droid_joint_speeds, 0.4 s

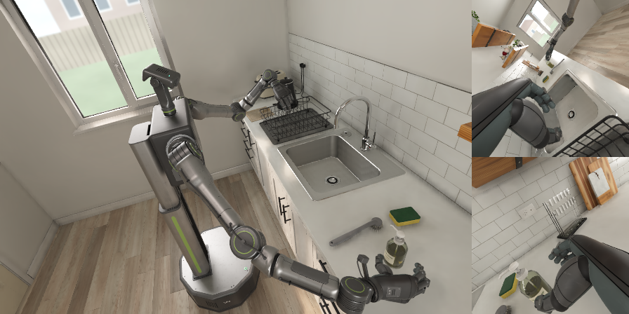R joints 23 63 36 125 -49 -6, 681 -788 1032, 59 67 -44, 75 -66 0, 84, tips 18 5 148, 25 107 149, 5 106 149, -15 107 145, -32 109 129. L joints 49 32 85 82 -99 -59, 711 232 1148, 24 -23 -94, 3 97 -23, 43, tips 18 -25 148, 28 -86 150, 8 -86 149, -12 -48 79, -26 -46 71. Torso joints 807. Camera 215 -1166 1880, 7 82 -57, 96 -21 -19

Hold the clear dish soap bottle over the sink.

[0.09, -0.16, 0.01, -0.15, 0.12, 0.01, 0.26, 0.000, 0.000, 0.000, 0.000, 0.000, 0.000, 0.000, 0.000, 0.000, 0.000, 0.000, 0.000, 0.000, 0.000, 0.000, 0.00, 0.00, -0.01, 0.00, 0.00, 0.00, 0.62, 0.000, 0.000, 0.000, 0.000, 0.000, 0.000, 0.000, 0.000, 0.000, 0.000, 0.000, 0.000, 0.000, 0.000, 0.000, 0.000]
